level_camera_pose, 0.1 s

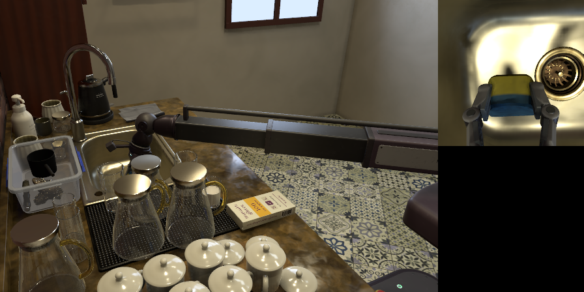R -287 682 1036, -33 93 -16, -43 0 90, 37. Camera 1454, 1 48 88, 100 -1 0
R428670509467593484457500590037

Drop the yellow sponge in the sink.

R428677509466593484457500590036
